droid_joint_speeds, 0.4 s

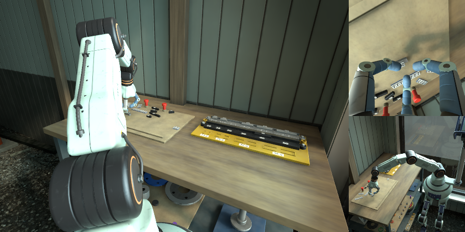R joints 56 42 66 19 51 -7, 398 -553 41, 23 -17 -96, 51 -82 27, 28, tips 0 -22 132, 19 11 133, -19 11 133. Torso joints 166. Base. Camera -267 171 414, 43 -81 -40, -88 -47 0

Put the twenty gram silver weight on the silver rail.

[0.16, 0.06, 0.04, 0.68, 0.08, -0.09, 0.80, 0.000, 0.000, 0.000, 0.000, 0.000, 0.000, 0.000, 0.000, 0.000, 0.000, 0.000, 0.000, 0.000]
